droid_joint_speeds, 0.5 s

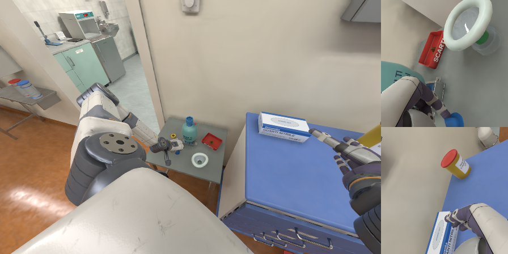R joints 96 43 -93 143 -156 86 11, 499 -47 1275, 64 75 -19, 68 -66 -33, 96, tips 15 -12 123, 21 106 124, 4 106 125, -13 107 122, -28 104 102. L joints 48 79 -115 103 -33 -30 98, 356 449 789, 10 28 -96, -94 34 0, 6, tips 15 -31 124, 16 -61 126, 6 -44 69, -10 -40 62, -21 -40 56. Torso joints 820. Base. Head 46 48. Camera 105 57 1530, 46 49 -74, 72 -69 0

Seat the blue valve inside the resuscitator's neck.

[0.00, 0.00, 0.00, 0.00, 0.00, 0.00, 0.00, 0.00, 0.000, 0.000, 0.000, 0.000, 0.000, 0.000, 0.000, 0.000, 0.000, 0.000, 0.000, 0.000, 0.000, 0.000, 0.000, 0.27, 0.54, 0.25, 0.54, 1.06, 0.12, -1.15, 1.00, 0.000, 0.000, 0.000, 0.000, 0.000, 0.000, 0.000, 0.000, 0.000, 0.000, 0.000, 0.000, 0.000, 0.000, 0.000, 0.000, 0.000, 0.000, 0.000, 0.00, 0.00]
